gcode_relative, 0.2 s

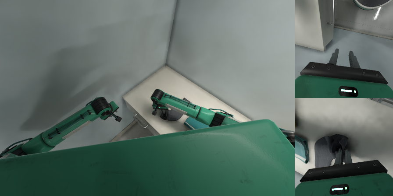R 459 -182 828, -12 -26 -96, 37 88 -29, 7. L 448 174 941, 26 -1 -97, -56 81 -16, 34. Base. Camera 124 -8 1610, 52 -8 -85, -14 -99 0

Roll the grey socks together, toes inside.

T1 G91 G1 X-2.1 Y-4.9 Z21.4 A10.2 B-4.1 C0.8 S7.6
